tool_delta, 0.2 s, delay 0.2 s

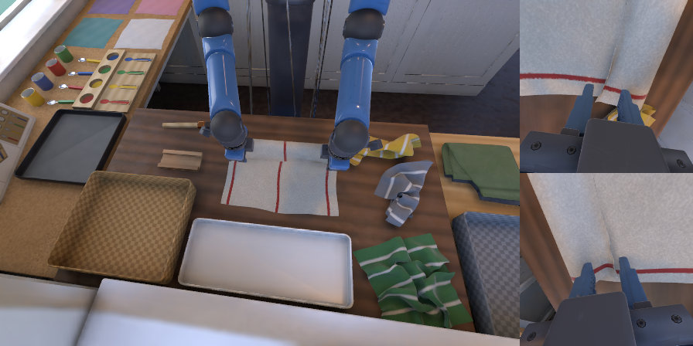R -98 675 451, 4 95 30, -14 30 -94, 34. L 178 675 410, 4 95 31, 11 -31 94, 35. Base. Camera 1540, -6 87 49, 100 6 0

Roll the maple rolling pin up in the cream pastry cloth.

R503493486494500500503 L503507486506500500503 B500500500
